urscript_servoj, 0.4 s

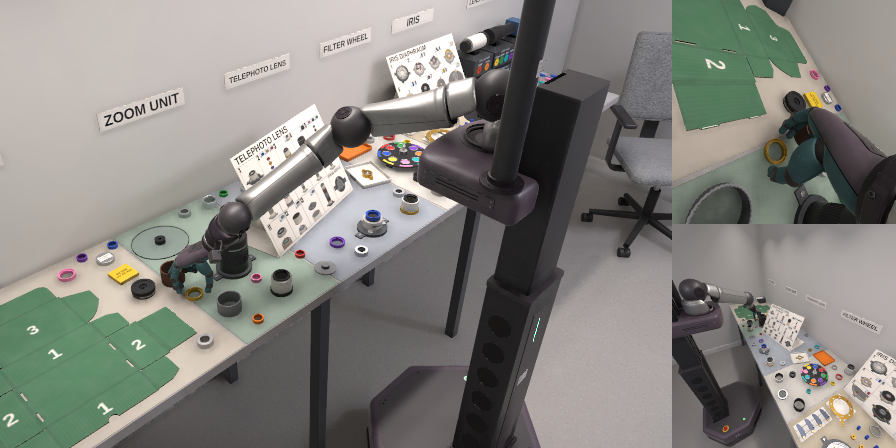R joints -28 111 72 43 52 -36 -121, 507 542 30, 0 0 -100, 77 64 0, 55, tips 15 12 125, 24 81 126, 6 82 126, -10 41 66, -22 39 59. Torso joints 909. Base. Camera -541 1182 1056, 55 -61 -57, -73 -69 3
servoj([-0.4934, 1.9356, 1.2555, 0.7495, 0.9132, -0.6358, -2.1077])
rq_move(110)
set_thumb([0.015, 0.012, 0.125])
set_index([0.024, 0.081, 0.126])
set_middle([0.006, 0.082, 0.126])
set_ring([-0.010, 0.041, 0.066])
set_little([-0.022, 0.039, 0.059])
set_torso([0.909])
set_base([0.000, 0.000, 0.0000])

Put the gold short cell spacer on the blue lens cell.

servoj([-0.5180, 1.9590, 1.2497, 0.6998, 0.9186, -0.6064, -2.1130])
set_index([0.024, 0.082, 0.126])
set_little([-0.021, 0.039, 0.059])
